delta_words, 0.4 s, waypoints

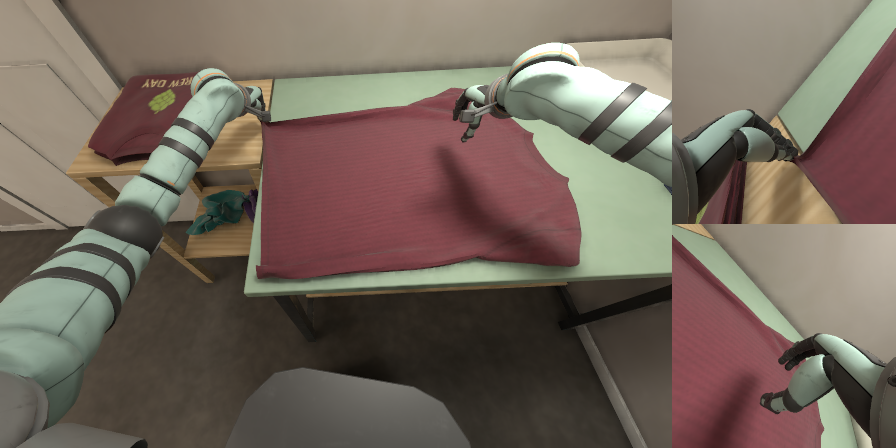R 250 376 470, 0 99 14, -3 -14 99, 46, tips 13 10 104, 18 68 106, 4 69 105. L -206 436 601, 2 97 26, -8 26 -96, 0, tips 10 -40 104, 18 -38 104, 3 -43 107. Base. Camera 478, -3 85 53, 100 3 0

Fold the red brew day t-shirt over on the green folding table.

R left 1 down 1 tipaway 0 open 1i500500500m500501500 L right 6 down 1 away 3 cw 2 open 1t507468482i496518489m501514492 B511475525
